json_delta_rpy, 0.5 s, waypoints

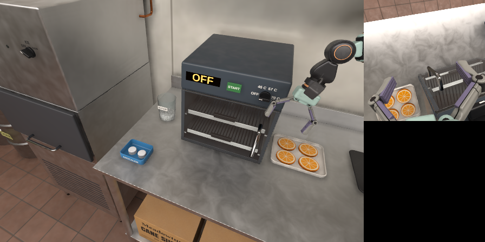R 333 239 293, 1 37 -93, 65 70 28, 92. Camera 43 646 642, 72 -28 -63, -36 -93 1

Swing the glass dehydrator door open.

{"arm": {"position": {"x": 5.8, "y": -1.4, "z": -45.4}, "rotation": {"roll": -18.3, "pitch": -17.7, "yaw": 39.1}}}
